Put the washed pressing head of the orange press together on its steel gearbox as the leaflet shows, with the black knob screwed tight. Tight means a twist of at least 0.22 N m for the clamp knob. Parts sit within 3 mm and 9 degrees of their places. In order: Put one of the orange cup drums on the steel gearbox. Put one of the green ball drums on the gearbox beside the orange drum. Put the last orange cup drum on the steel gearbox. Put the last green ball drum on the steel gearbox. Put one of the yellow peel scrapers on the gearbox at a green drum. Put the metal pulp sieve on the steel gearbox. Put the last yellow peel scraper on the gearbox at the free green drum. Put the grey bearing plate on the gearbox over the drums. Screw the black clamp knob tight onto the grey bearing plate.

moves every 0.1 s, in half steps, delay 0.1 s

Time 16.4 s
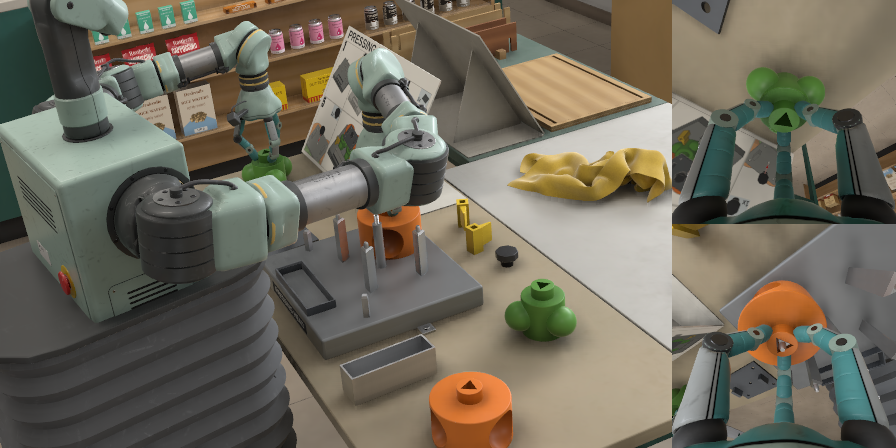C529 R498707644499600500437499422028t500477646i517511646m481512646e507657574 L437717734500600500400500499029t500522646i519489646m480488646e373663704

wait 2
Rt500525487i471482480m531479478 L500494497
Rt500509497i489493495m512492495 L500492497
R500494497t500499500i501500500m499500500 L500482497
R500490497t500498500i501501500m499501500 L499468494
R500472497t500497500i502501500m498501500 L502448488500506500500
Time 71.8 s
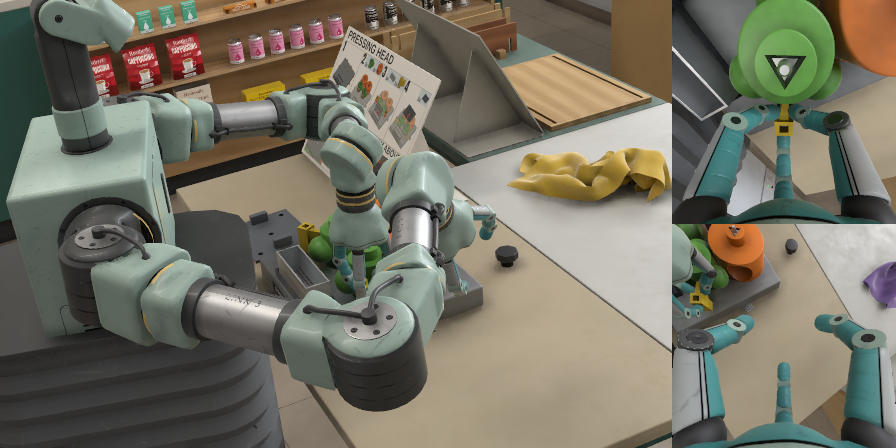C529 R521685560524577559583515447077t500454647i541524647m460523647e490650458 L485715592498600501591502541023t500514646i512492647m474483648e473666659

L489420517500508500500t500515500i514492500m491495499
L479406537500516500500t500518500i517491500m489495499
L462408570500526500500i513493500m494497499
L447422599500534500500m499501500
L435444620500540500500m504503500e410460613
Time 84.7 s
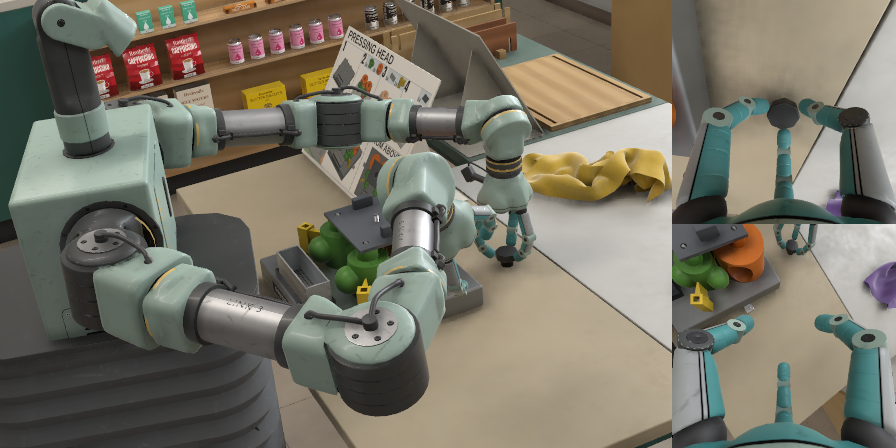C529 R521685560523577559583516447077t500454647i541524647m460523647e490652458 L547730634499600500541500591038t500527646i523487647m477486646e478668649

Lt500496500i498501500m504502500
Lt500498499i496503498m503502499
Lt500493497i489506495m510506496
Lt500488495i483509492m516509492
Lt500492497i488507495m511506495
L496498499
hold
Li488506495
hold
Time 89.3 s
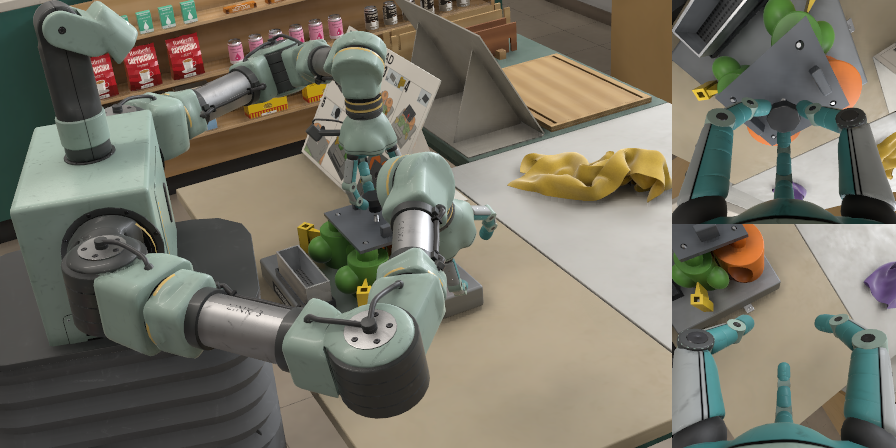C529 R521685560523577559583516447077t500454647i541524647m460523647e490653458 L492693627500600500472500596034t500525646i522488646m478487646e455653683

L498506499
L498508499
L497508500
L497508500
L496510499
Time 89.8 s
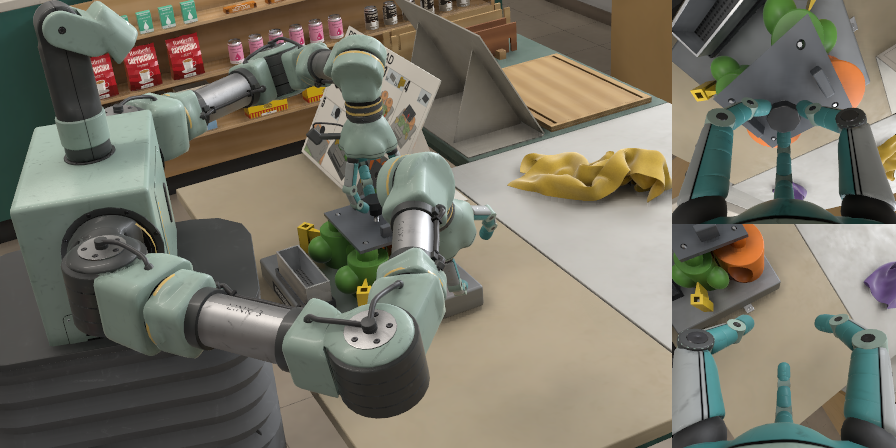C529 R521685560523577559583516447077t500454647i541524647m460523647e490653458 L492695627500600500472500596034t500525646i522488646m478487646e455655683

L496510499
L498496499t500491496i486507494m513508494
Lt500490496
hold
hold
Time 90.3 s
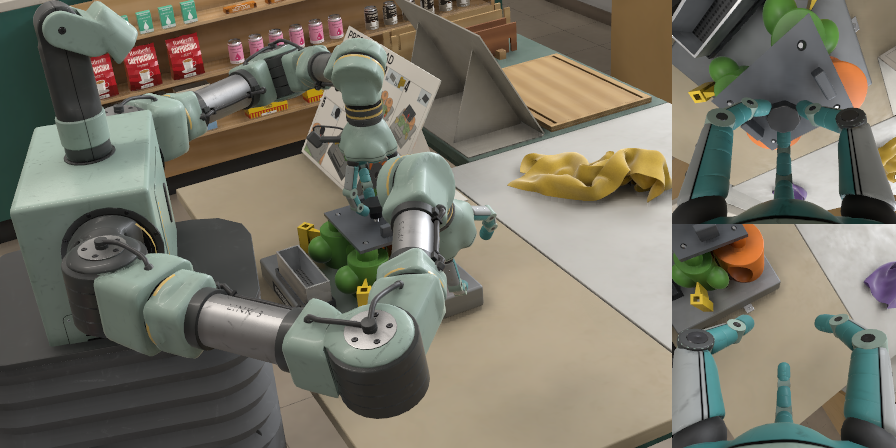C529 R521685560523577559583516447077t500454647i541524647m460523647e490653458 L492696627500600500472500596034t500524646i522488646m478487646e455655683

hold
hold
Lt500493497i489506495m511506495
L500500500
L499500502
hold
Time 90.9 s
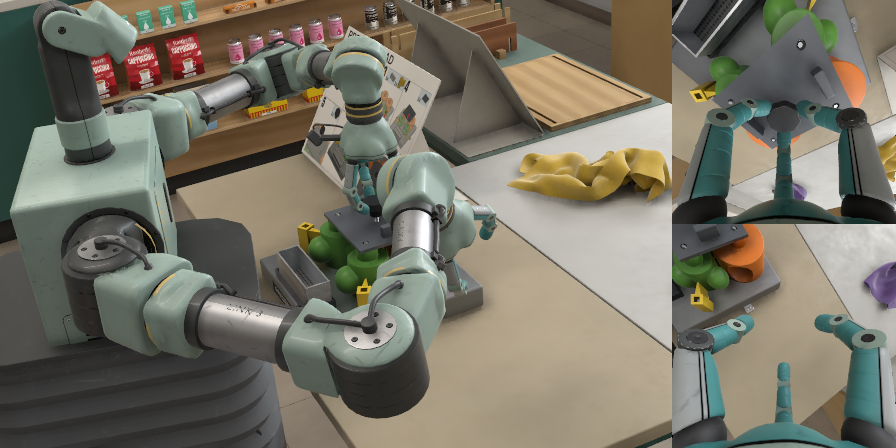C529 R521685560523577559583516447077t500454647i541524647m460523647e490653458 L493695627500600500472500596034t500525646i522488646m478487646e455655683

L498498503
L495498503t500491497i488506495m512507495
L493498502t500490496i486507494m513508494
L493498499t500489496i484508493m515509493
L495500496t500489496m516509493
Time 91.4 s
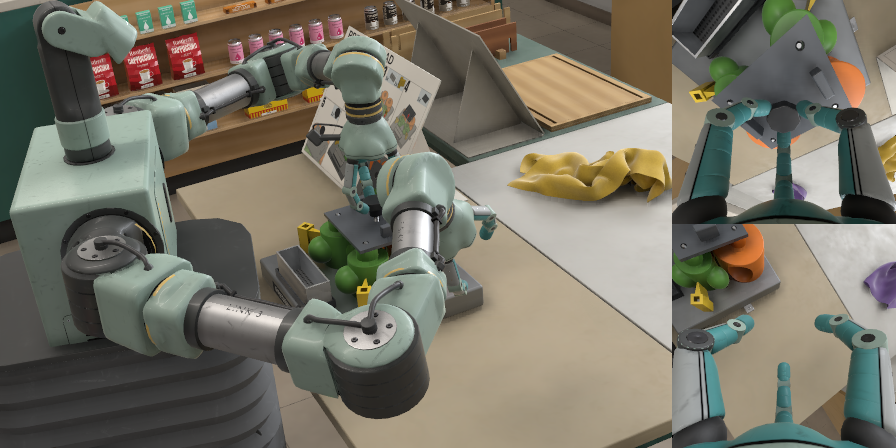C529 R521685560523577559583516447077t500454647i541524647m460523647e490653458 L492695627500600500472501596034t500524646i522488646m478487646e455655684

L497500495t500493498i489506496m511506496
L498500493
L499500494t500491497i488506495m513507495
L501500496t500489496i486507494m515507494
L504498498t500490496i488506495m513507494
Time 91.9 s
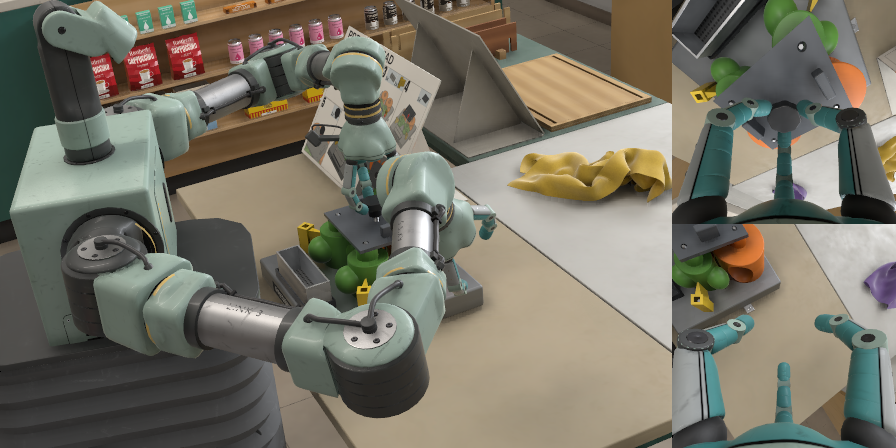C529 R521685560523577559583516447077t500454647i541524647m460523647e490653458 L492696626500600500472500596034t500525646i521488646m478488646e455655683

L503496500t500492497i489505496m511506495
L502496501
L500496503t500491497i488506495m512506495
L499496504t500490496i486507494m514507494
L498496503t500489495i485508493m515509493
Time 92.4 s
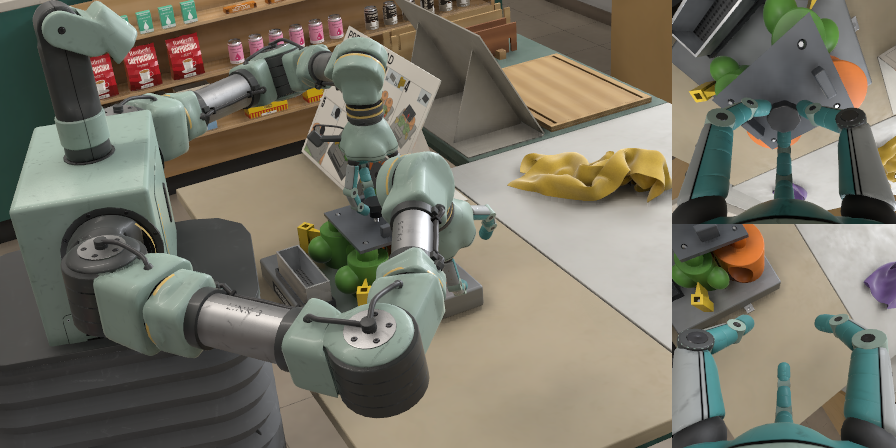C529 R521685560523577559583516447077t500454647i541524647m460523647e490653458 L493696627500600500473500596034t500525646i522488646m478487646e455655683

L497496500t500488495i484509492m516509492
L496498499
Li484509493
Lt500491496i486507494m513508494
Lt500493498i489506496m511507496
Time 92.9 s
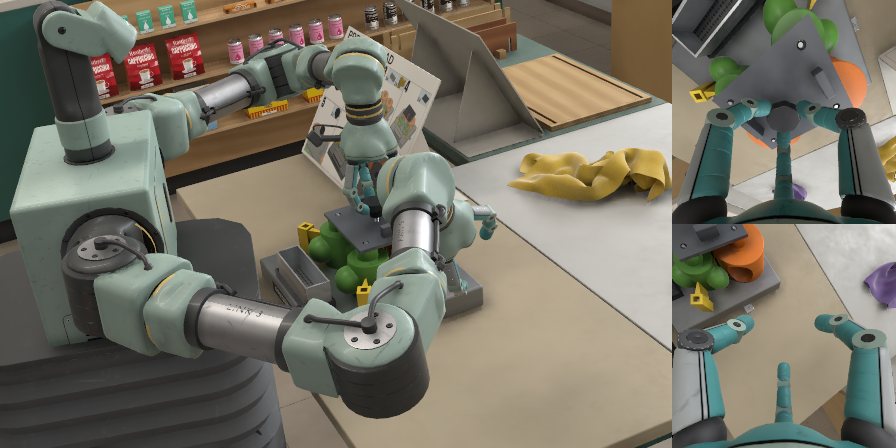C529 R521685560523577559583516447077t500454647i541524647m460523647e490653458 L492696627500600500472500596033t500524646i521488646m478487646e455655683

hold
Lt500492497
hold
hold
hold
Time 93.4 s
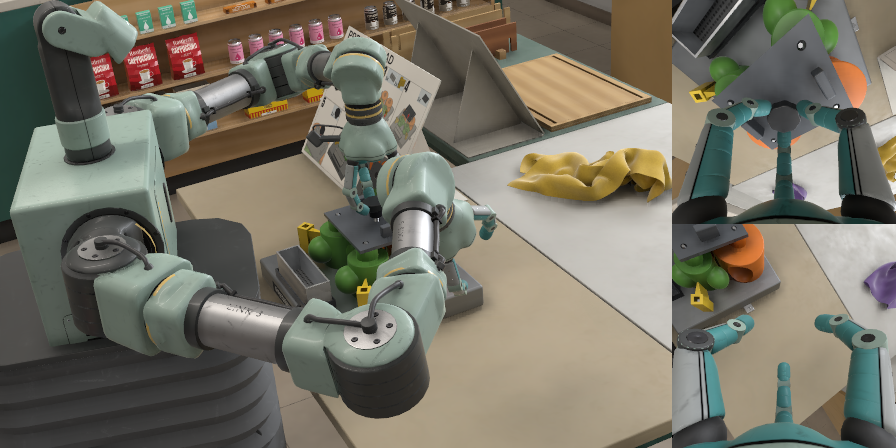C529 R521685560523577559583516447077t500454647i541524647m460523647e490653458 L492696627500600500472500596034t500525646i522488646m478487646e455655683

L498500499
L498502499
L498506499
L498508499
L497508500
hold
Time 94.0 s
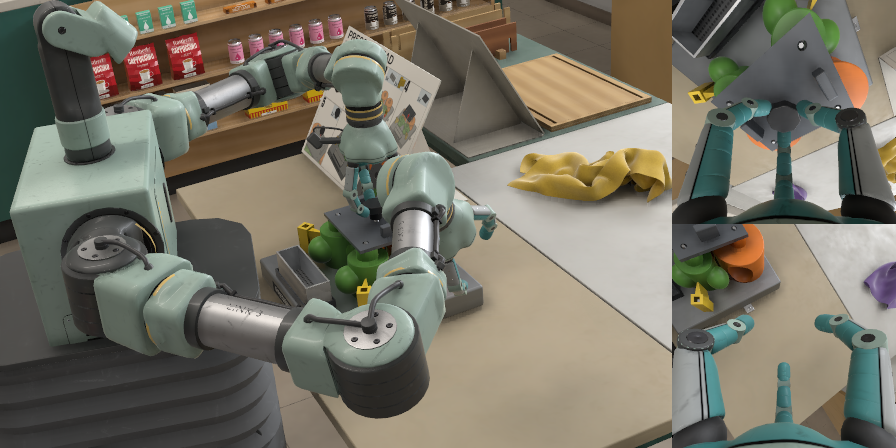C529 R521685560523577559583516447077t500454647i541524647m460523647e490653458 L492697626500600500472500596034t500524646i522487646m478487646e455656683

L497498500t500491496i487507494m514508493
Li486508494
hold
hold
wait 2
L497498500501518498500t500491497i487507494m514507494
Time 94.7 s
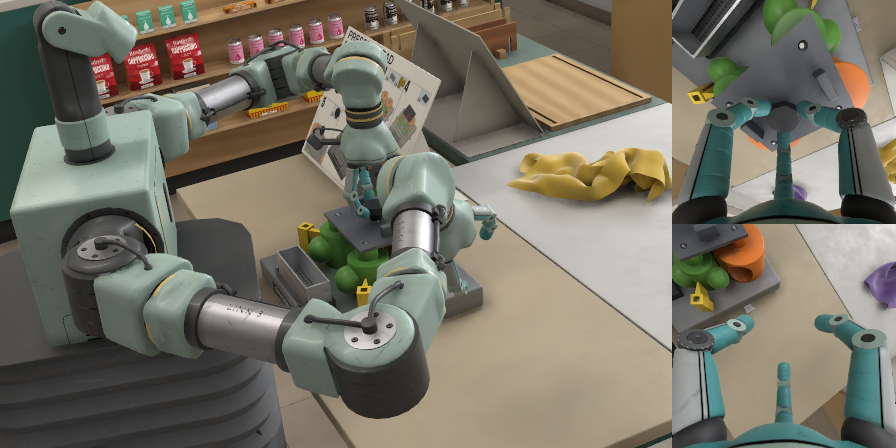C529 R521685560523577559583516447077t500454647i541524647m460523647e490653458 L492697626500600500472500596034t500524646i522488646m478487646e455656683

L497498500501540498500t500488496i483509492m517510492
L497498500500580500500t500487495m518510491
L499500502500616500500i483510492
L500500500500640500500
L498500499500650500500
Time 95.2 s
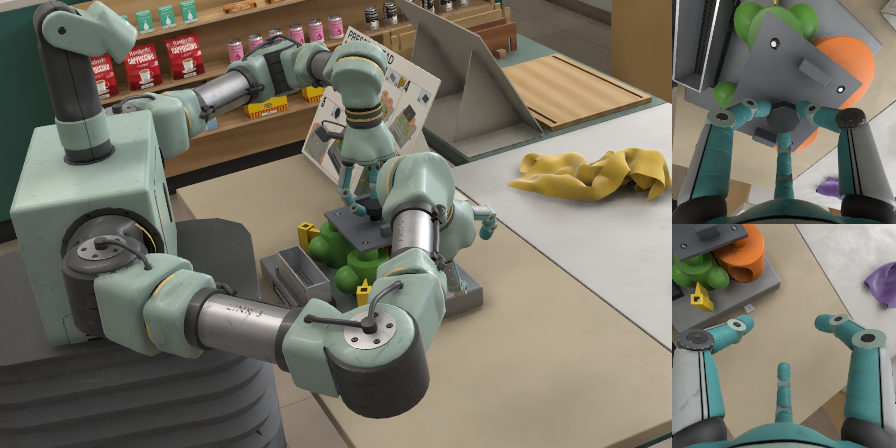C529 R521685560523577559583516447077t500454647i541524647m460523647e490653458 L492697627500600500531500595033t500524646i521487646m478488646e454652684

L497500500500652500500t500486494i481512490m521511489
L497500500500652500500t500484493i478513488m523512487
L497500500501652498500t500482492i476514487m526513486
L497498500501652498500
L497500500500654500500
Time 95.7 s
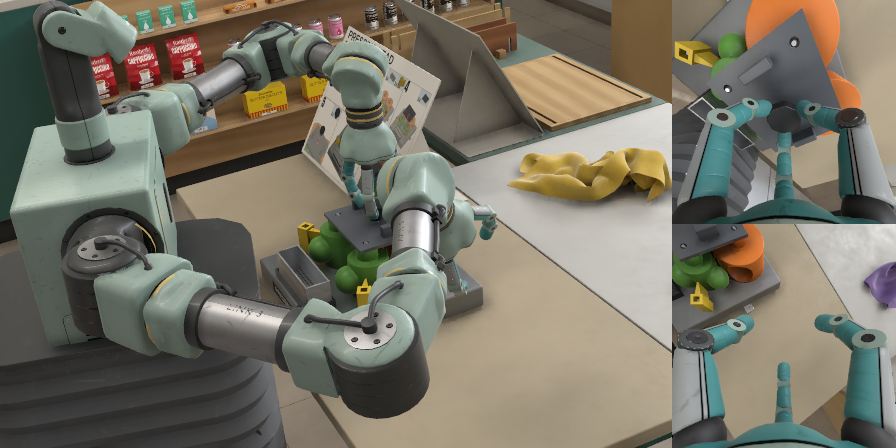C529 R521685560523577559583516447077t500454647i541524647m460523647e490653458 L492697627501600500599499515033t500524646i521488646m478488646e453645685

L497500500502654501500
L497500500502654501500
L497500500500652500500
L497500500500652500500
L497500500500652500500
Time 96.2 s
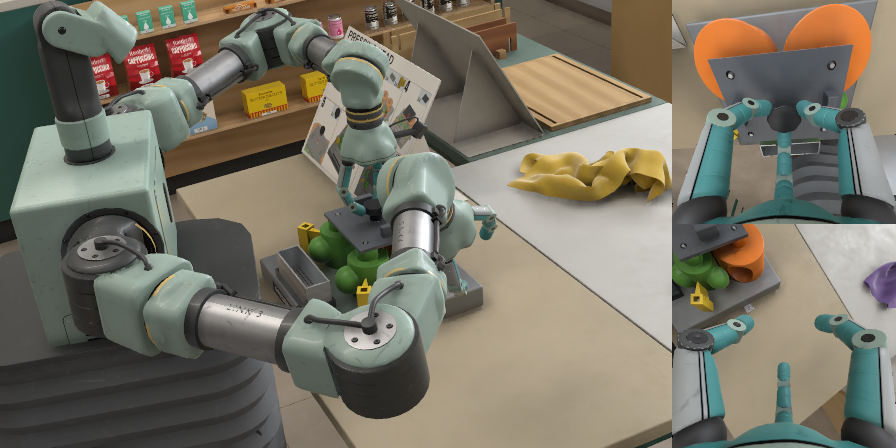C529 R521685560523577559583516447077t500454647i541524647m460523647e490653458 L493697626500600500557500418033t500524646i521488646m478488646e452638684

L497498500500654500500
L496500502500654500500
L496500502500652500500
L496500502500652500500
L496500502503652500500
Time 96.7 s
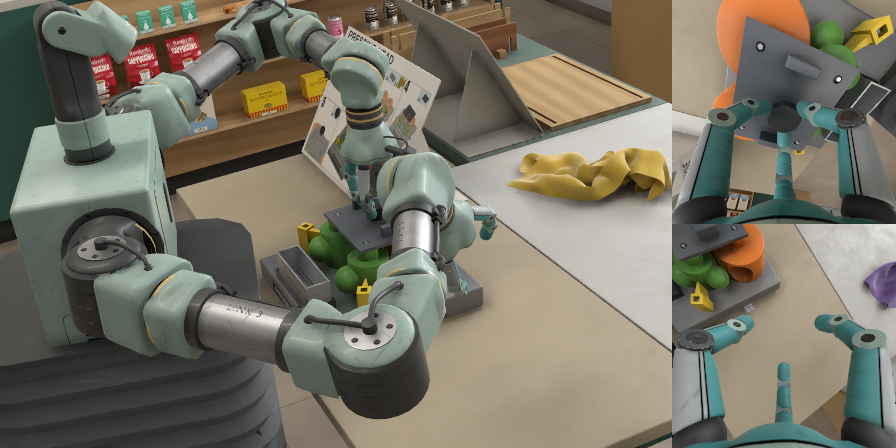C529 R521685560523577559583516447077t500454647i541524647m460523647e490653458 L493697626500600499452500412033t500524646i521488646m479488646e451633684

L496500502503654500500
L497500500502654501500
L499500502500646500500
L499500502500604500500
L498498503500556500500
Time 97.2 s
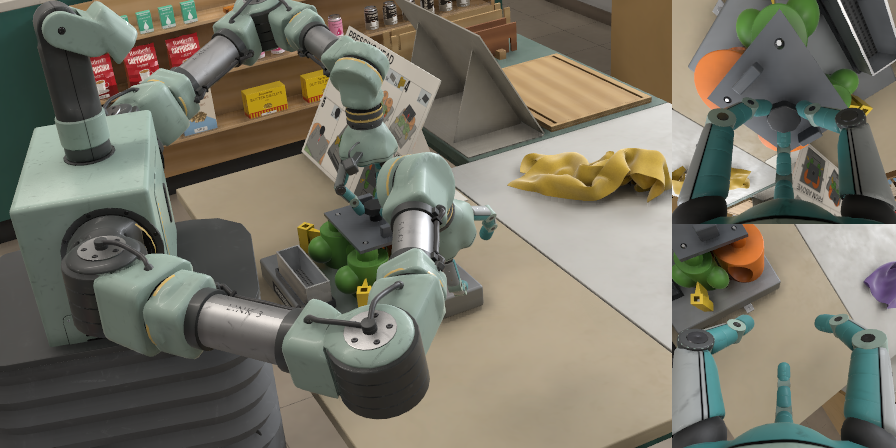C529 R521685560523577559583516447077t500454647i541524647m460523647e490653458 L492697626500600500400500497033t500524646i521488646m479488646e451629683

hold
hold
hold
hold
L497498500501496498500t500490496i487507494m513507494
L497498500501486498500t500501500i499500500m501500500
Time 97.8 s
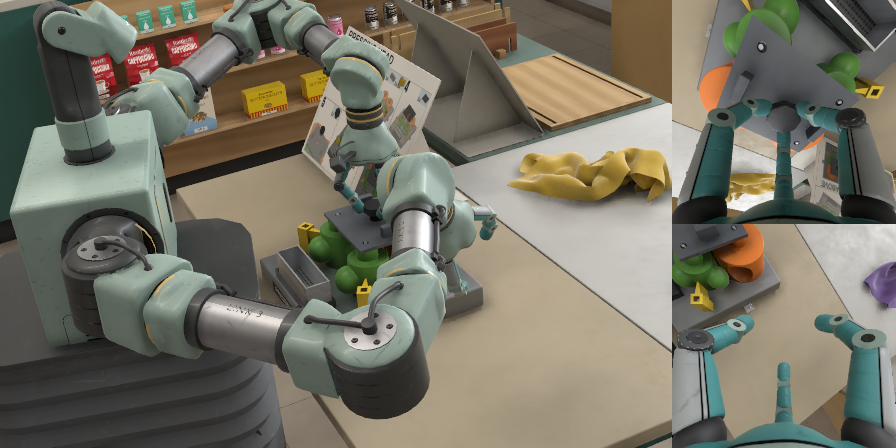C529 R521685560523577559583516447077t500454647i541524647m460523647e490653458 L492697626500600500400500506033t500524646i522488646m479487646e451629683

L497498500500446500500t500502500i501499500m499499500
L499498502500402500500t500503500i502499500m498499500
L499498502500370500500t500503500i502498500m497499500
L497498500500358500500t500503500i502498500m497499500
L498498499500354500500
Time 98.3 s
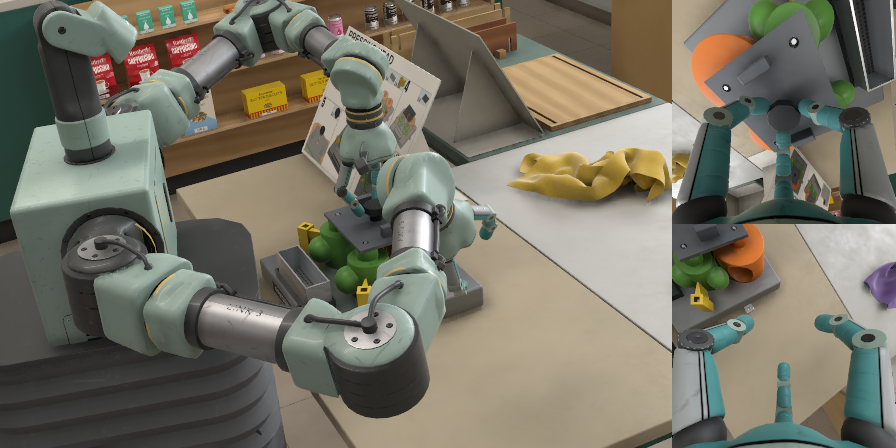C529 R521685560523577559583516447077t500454647i541524647m460523647e490653458 L492697627500600500417500444041t500529646i525486647m476485646e451632684

L498496499500354500500t500502500i502499500m498500500
L498496499501354498500i501499500m498500500
L498496499501352498500
L497498500500352500500t500501501
L498498499498352499500
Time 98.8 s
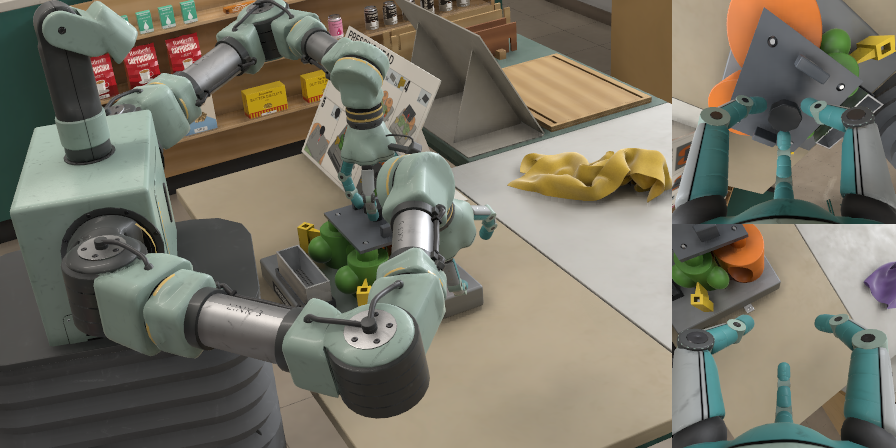C529 R521685560523577559583516447077t500454647i541524647m460523647e490653458 L492697627500600500509500400046t500531646i527485647m473485646e452636684

L497498500498354499500
L497498498500354500500
L497498500500354500500
L497498498500352500500
L498498499501352498500
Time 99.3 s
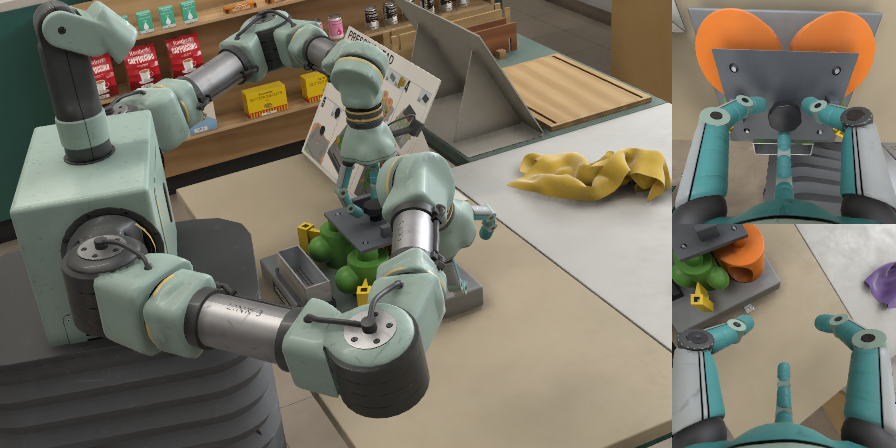C529 R521685560523577559583516447077t500454647i541524647m460523647e490653458 L492697627500600500592500460046t500531647i527485647m473485646e453642685

L498498499500352500500
L498498499500354500500
L497498500500354500500
L497498500500354500500
L496498499500352500500
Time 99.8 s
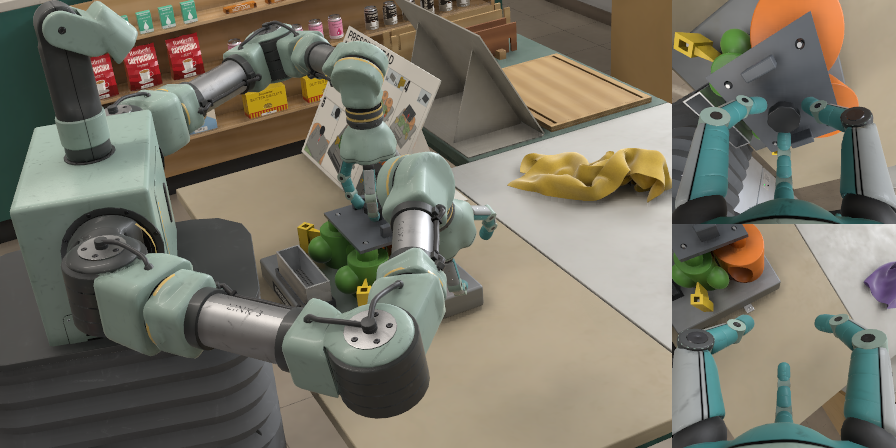C529 R521685560523577559583516447077t500454647i541524647m460523647e490653458 L492697627500600500579500561046t500531647i527485647m473485646e453648685

L498498499500352500500
L498498499500352500500
L498498499500354500500
L498498499500354500500
L497498498500354500500
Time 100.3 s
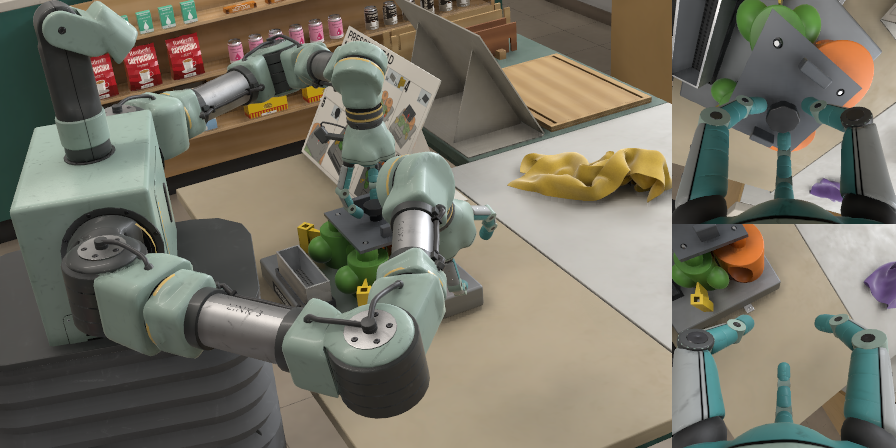C529 R521685560523577559583516447077t500454647i541524647m460523647e490653458 L492697627500600500484500599046t500531647i527485647m473485646e455655684

L497498498500360500500
L497498500500400500500
hold
L497496500500482500500
hold
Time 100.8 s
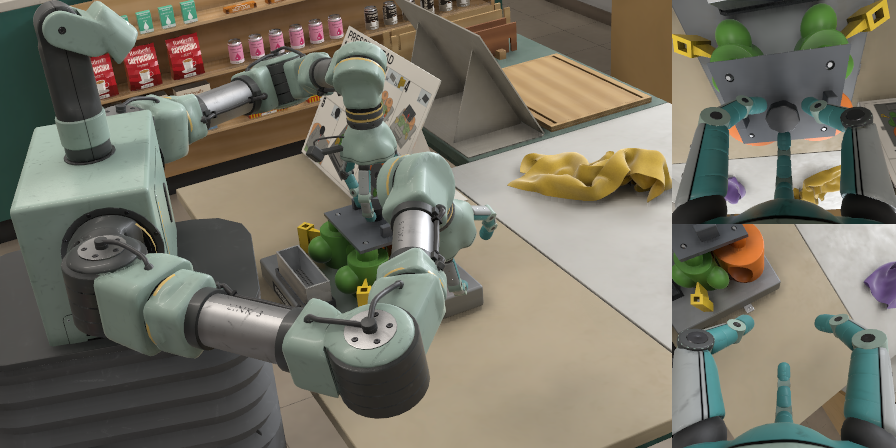C529 R521685560523577559583516447077t500454647i541524647m460523647e490653458 L492697627500600500427500569046t500531647i527485647m473485646e456659683

hold
L498498499
Lt500494500i495502500m504502501
L498498499500504500500
L498498499500532500500t500494500i495503500m504502500
L498498499500576500500t500494500i498501500m505503500
L497498500500616500500t500499500i500501500m505503500
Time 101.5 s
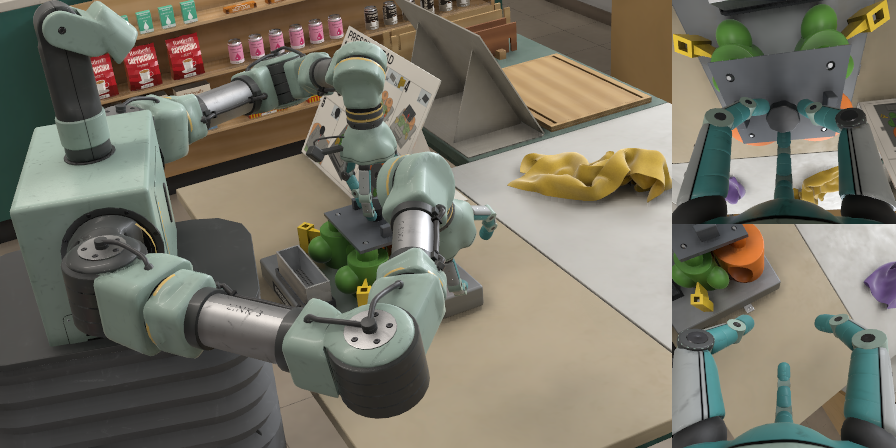C529 R521685560523577559583516447077t500454647i541524647m460523647e490653458 L492697627500600500434500575037t500526647i523486647m477487647e455658683

L497498500500638500500t500495498i494504498m506503498
L497500500500644500500t500487494i484510492m515508492
L497500500500646500500t500481491i476515487m523512487
L497498500500646500500t500479489i474517484m527514484
L496496499500646500500t500480490i475517485
